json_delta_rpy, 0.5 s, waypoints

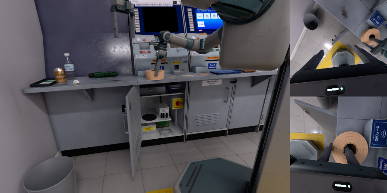R 586 -224 804, 19 17 -97, 64 -77 -1, 51. L 627 23 1053, 0 0 -100, 0 -100 0, 128. Camera 23 676 986, 56 -76 -32, -81 -58 -4

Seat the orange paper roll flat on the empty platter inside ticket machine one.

{"right": {"position": {"x": 0.6, "y": -0.2, "z": 31.8}, "rotation": {"roll": -0.3, "pitch": -0.7, "yaw": -0.1}, "grip": 0.32}, "left": {"position": {"x": -0.1, "y": -0.3, "z": 0.2}}}
